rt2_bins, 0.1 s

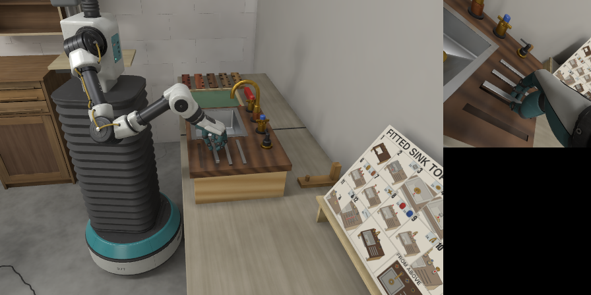R 524 -380 182, 2 1 -100, 98 21 3, 7, tips 15 34 124, 23 56 126, 7 56 125, -10 43 56, -22 42 51. Base. Camera 601 -1334 786, -5 84 -54, 100 6 1

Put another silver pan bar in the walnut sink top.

0 128 128 128 128 128 128 255 128 128 128 128 128 128 128 128 128 128 128 128 128 128 128 128 128 128
